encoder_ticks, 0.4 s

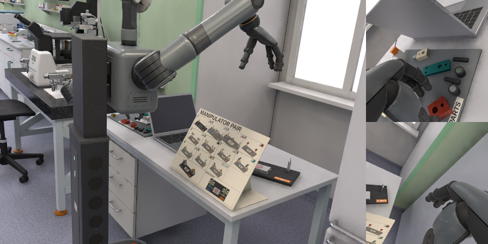R joints 107 142 -73 112 -72 87 -173, 338 -446 533, 0 0 -100, 98 -19 0, 96, tips 17 -13 122, 29 106 123, 6 107 125, -18 107 121. L joints -38 30 36 117 74 -73 -50, 282 511 64, 0 -1 -100, -91 41 0, 45, tips 17 -16 124, 26 -78 125, 6 -77 125, -13 -40 67. Torso joints 679. Base. Camera -470 -1393 715, 47 83 -31, 88 -47 7
3263,3661,1212,3324,1225,3043,85,96,17,-13,122,29,106,123,6,107,125,-18,107,121,1620,2388,2454,3382,2888,1223,1480,45,17,-16,124,26,-78,125,6,-77,125,-13,-40,67,679,0,0,2048

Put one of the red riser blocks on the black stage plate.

3263,3661,1213,3324,1226,3043,85,96,17,-13,122,29,106,124,6,107,125,-18,107,121,1623,2380,2432,3364,2863,1246,1462,45,17,-16,124,27,-77,125,6,-78,125,-13,-40,67,679,0,0,2048
